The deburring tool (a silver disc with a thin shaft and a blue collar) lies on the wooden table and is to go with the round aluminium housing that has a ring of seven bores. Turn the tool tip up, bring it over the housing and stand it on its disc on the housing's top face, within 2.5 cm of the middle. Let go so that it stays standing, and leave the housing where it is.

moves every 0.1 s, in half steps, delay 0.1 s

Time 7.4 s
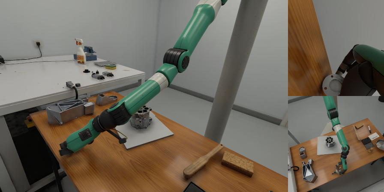C524 R430616373446569548434500425037t521518653i522595655m508553590

R491494505480520480500m500500496
R491496509480520480500m500500496
R490494508478520481500t501513499m500500496
R491494509477520483500
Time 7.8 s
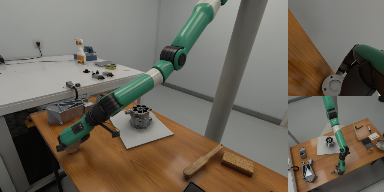C524 R429616375466585542422500437037t521517653i521595654m509554584

R488494512477520483500m500500496
R489498515477520483500
R490496517476520485500
R492498518475520487500m500502498
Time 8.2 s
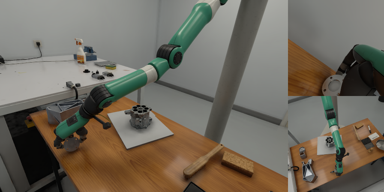C524 R427615377483594529413500450037t521517653i521595654m509554580

R491498520475520487500
R491498520474520488500
R490498522474522488500
R492500523474520490500
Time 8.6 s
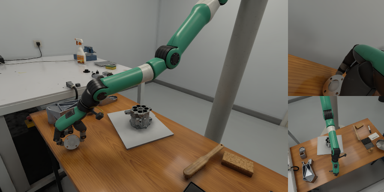C524 R426615380494599514407500463038t521517653i521595654m509556579

R494500524475520493500
R494500528475520493500
R494500528473520492500
R495502531472520494500
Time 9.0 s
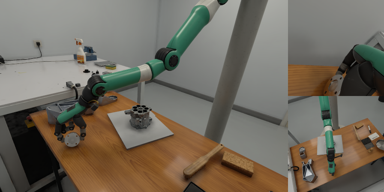C524 R425615385501600495403500477038t521517653i521595654m509556579

R496502529473520497500
R500504529475518497500
R501504527477516498500
R500502515487510499500
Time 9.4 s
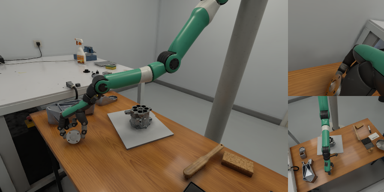C524 R424615390502597474400500492038t521517653i521595654m509556579

hold
R500502500500500500500
hold
R500502500498500499500t500510499i501491499
R501504503487500499500t500503500i500497500
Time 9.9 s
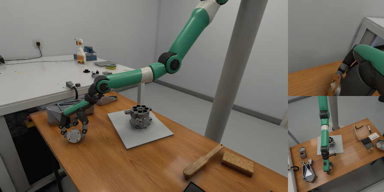C524 R424616392501596471400500495038t521517653i521595654m509556579

R500504504477500498500t500499500i500501500
R501506507470500498500t500499500i500501500
R501506507470502499500t500498500i500502500
R499504506470502499500t500498500i500502500
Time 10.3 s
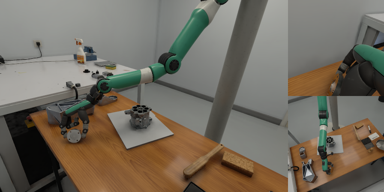C524 R424616392503589454400500495040t521516653i521597655m509556579

R499502508470500499500t500495500i500507500m500499502
R498504514468500499500t500497500m500499507
R500508520469502497500m500498509
R497508521470502498500i500501500m500499509
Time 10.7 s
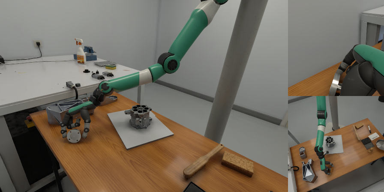C524 R424617394503576435400500496047t521512654i521603655m509554583

R497510521472500498500m500500507
R497510516477500498500t500501500
R500508511481502498500m500501503
R498502505
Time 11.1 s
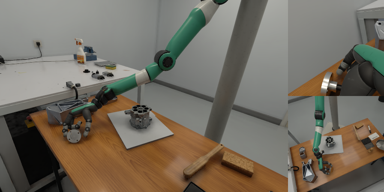C524 R423618397504562422400501496047t521512653i521603655m509554592

R499500502497500501500
hold
hold
Rt500502500i500497500
R503498499500498500500t500504500i500495500
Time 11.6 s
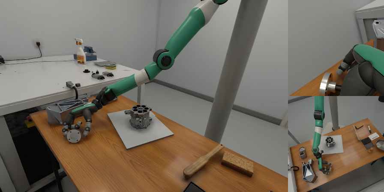C524 R423618397503560420400500496046t521512654i521603655m508555593

Rt500504500i500495500
R500500500t500504500i500495500
Rt500504500i500495500
Rt500504500i500495500
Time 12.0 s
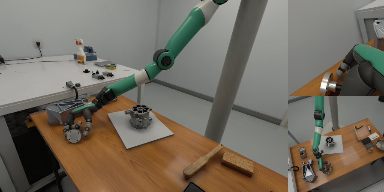C524 R424618397504560420400500496040t521516654i521598655m509555593

Rt500504500i500495500
Rt500504500i501495500
Rt500504500i501495500
Rt500504500i500495500
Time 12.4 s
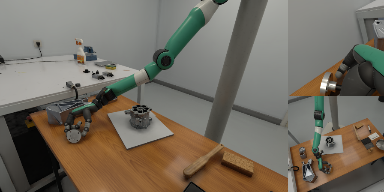C524 R424618397504560420400500496032t521521654i522592655m509555593

Rt500505500i500495500
Rt500505500i500495500
Rt500505500i500495500
Rt500505500i501495500
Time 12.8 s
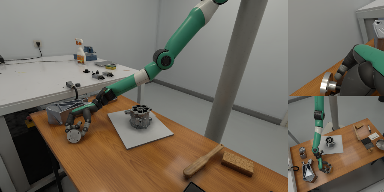C524 R424618397504560420400500496024t521526654i522586655m509555593

Rt500505500i501495500
Rt500505500i501495500
Rt500506500i500495500
Rt500506500i500495500
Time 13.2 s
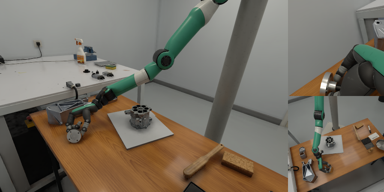C524 R424618397504560420400500496014t521533654i524579655m509555593

Rt500506500i500495500
Rt500501500i500499500
Rt501509497i502492497m500500498
Rt502518494i503483494m500499496
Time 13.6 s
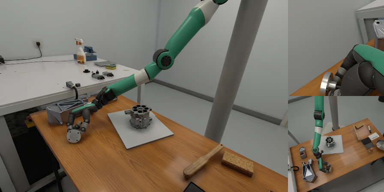C524 R424618397504560420400500496009t521536654i523577655m509555593

Rt502525492i504478492
Rt502523493m500500496
Ri503478492m500500496
Rt504522493m500500496
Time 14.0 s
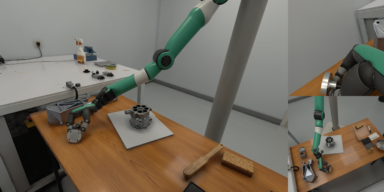C524 R424618397504560420400500496006t521538653i525575655m509554589

R498492499506494501500m500500496
R495478496515486500500
R492468494521478498500m500500496
R492464494525476498500
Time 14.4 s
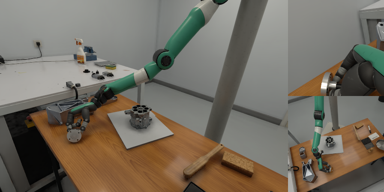C524 R423617397508564424400501491006t520538653i524575654m509554584

R494462495527474499500m500500497
R495462496527474499500m500501498
R497462497527474499500
R502462496529472500500
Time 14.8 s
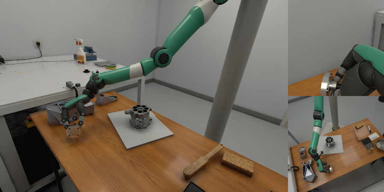C524 R423609396521578441404505472006t520538653i524575654m509555580

R503464497529472500500
R506464496526474501500
R508464497526474501500
R512466499527472503500
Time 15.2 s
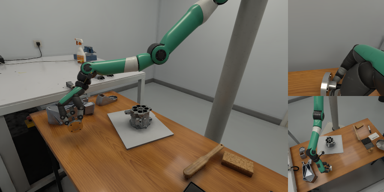C524 R424601397531589467412513454007t520538653i524575654m509555579

R516468498527472503500
R522468501527474503500
R523466502526474505500
R528470502525472507500
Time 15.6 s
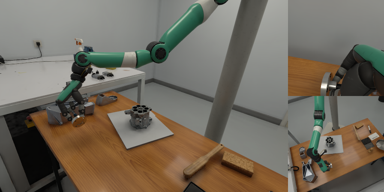C524 R427595398532594489421520442007t521538653i524575654m509555579

R532472506525472509500t505523493m500501499
R538474508526474512500
R544474509525474513500
R550476511524474515500
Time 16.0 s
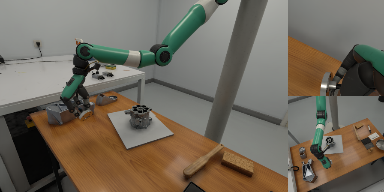C524 R435588401522596516433527431007t521538653i524575654m509556579

R554478516523476517500
R558482517522478519500
R564484518519478522500
R569486522518478523500
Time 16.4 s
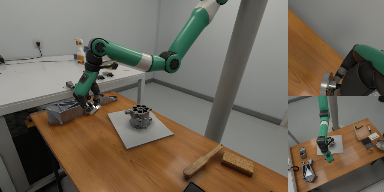C524 R445584405506594533440530426007t522538653i524575654m509556579

R573490524516480527500
R576492526515484529500
R579496529512486532500
R580498532509486533500
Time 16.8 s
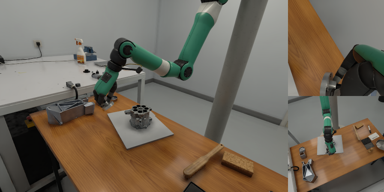C524 R460581411481588543445526421007t522538653i524575654m509556579

R581502534509488535500
R582504533507490534500
R581506534504492535500
R581510534501494536500
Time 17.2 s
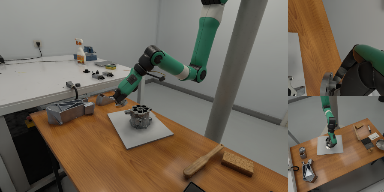C524 R476580418455577544447516417007t522538653i524575654m509556579

R581514534499496537500
R577518535497496536500
R569518531497496531500
R558518526496498524500
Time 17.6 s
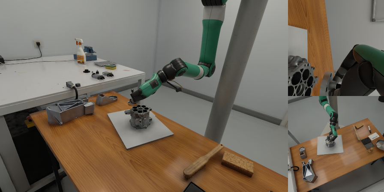C524 R493582426434562542447501415007t522538653i524575654m509556579

R538514517497498516500
R516508507499500508500
hold
hold
